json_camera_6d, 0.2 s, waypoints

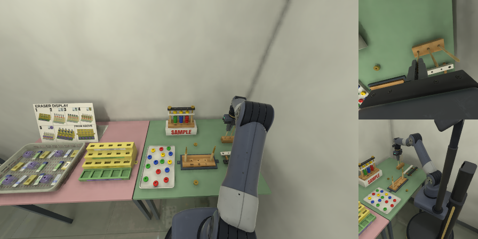R 350 68 851, -1 76 65, 100 -2 3, 5. Base. Camera 739, 0 -76 -65
{"arm": {"position": [0.350, 0.068, 0.851], "rotation": [-0.034, -0.652, 0.758, 0.999, -0.018, 0.029], "gripper": 0.005}, "base": [0.000, 0.000, 0.000]}

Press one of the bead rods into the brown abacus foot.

{"arm": {"position": [0.349, 0.048, 0.833], "rotation": [-0.034, -0.652, 0.757, 0.999, -0.018, 0.029], "gripper": 0.000}, "base": [0.000, 0.000, 0.000]}
